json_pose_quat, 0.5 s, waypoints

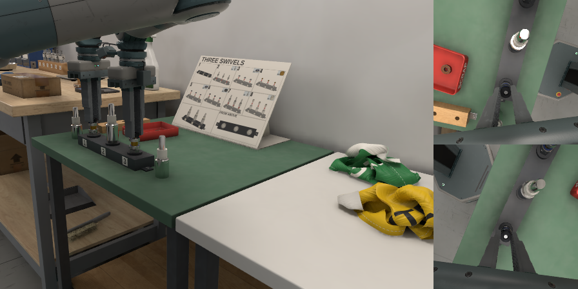R 497 -133 90, 0 0 -100, 94 35 0, 23. L 482 86 90, 0 0 -100, -90 -43 0, 23. Base. Camera 47 -940 323, 65 71 -28, 74 -67 4
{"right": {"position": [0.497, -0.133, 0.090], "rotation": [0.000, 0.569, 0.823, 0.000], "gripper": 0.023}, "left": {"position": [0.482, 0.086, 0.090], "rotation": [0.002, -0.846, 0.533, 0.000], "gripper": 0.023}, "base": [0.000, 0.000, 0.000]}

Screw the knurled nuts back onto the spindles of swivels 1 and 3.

{"right": {"gripper": 0.034}, "left": {"position": [0.482, 0.086, 0.091], "rotation": [0.001, -0.846, 0.533, 0.000], "gripper": 0.034}}
